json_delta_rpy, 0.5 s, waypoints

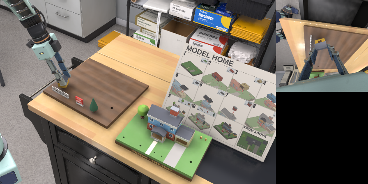R 413 261 72, 25 -25 -93, 71 71 0, 43. Base. Camera 53 -676 865, 47 58 -66, 81 -59 6

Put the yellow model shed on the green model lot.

{"arm": {"position": {"x": 64.1, "y": -55.7, "z": 70.1}, "rotation": {"roll": 0.1, "pitch": -0.1, "yaw": 12.0}, "grip": 0.24}, "base": {"forward": -0.1, "left": -0.1, "turn_left": 0.0}}
